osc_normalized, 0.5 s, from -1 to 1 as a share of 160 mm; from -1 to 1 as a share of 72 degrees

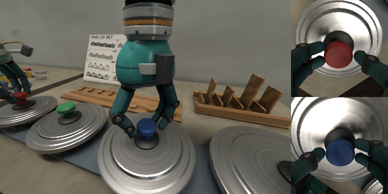R 338 79 86, -1 1 -100, 76 -65 -1, 41, tips 0 -29 145, 12 28 146, -12 30 147. L 329 487 88, 0 0 -100, -70 -71 0, 40, tips 0 29 145, 12 -28 146, -12 -28 147. Base. Head 19 29. Camera 193 30 233, 83 29 -49, 33 -94 0

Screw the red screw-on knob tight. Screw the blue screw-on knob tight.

[0.002, -0.006, 0.005, 0.012, -0.005, 0.809, 0.33, 0.000, 0.000, 0.000, 0.000, 0.000, 0.000, 0.000, 0.000, 0.000, 0.008, -0.001, -0.002, -0.005, -0.001, 0.819, 0.32, 0.000, 0.007, 0.000, 0.000, 0.000, 0.000, 0.000, -0.006, 0.000, 0.000, 0.000, 0.000, 0.000, 0.000]
